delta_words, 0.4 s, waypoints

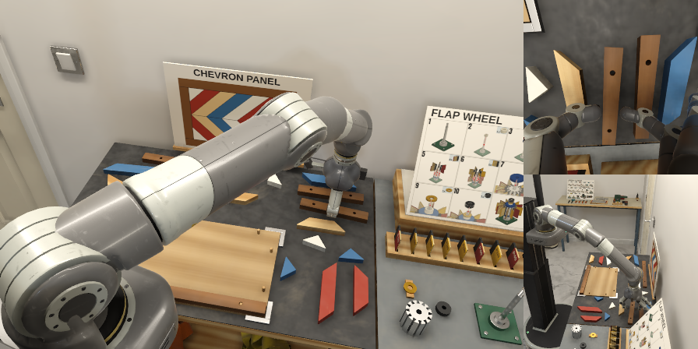R 234 906 844, 0 100 1, 28 -1 96, 28, tips 0 -27 158, 30 125 157, 0 25 160, -30 124 157. Base. Camera 1794, 2 69 73, 100 -3 0

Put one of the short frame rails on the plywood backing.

R right 2 down 22 away 2 ccw 1 tipright 1t500499500i500500501m500500500r500501500 B500500500
